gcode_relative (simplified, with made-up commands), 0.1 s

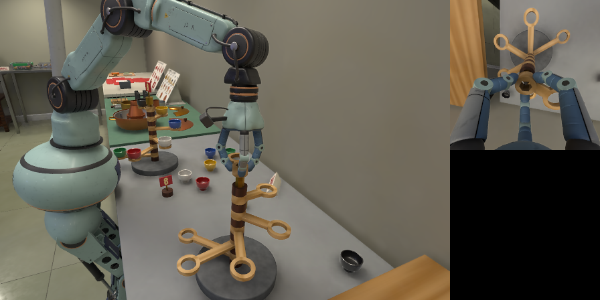R 321 -557 320, -5 -11 -99, 39 91 -12, 28, tips 0 -20 146, 20 12 146, -19 11 146. Base. Camera 54 -1020 595, 40 82 -40, 90 -43 2

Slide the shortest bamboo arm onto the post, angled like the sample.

G91 G1 X-0.1 Y0.0 Z-6.5 A0.0 B0.0 C0.0 S12.5
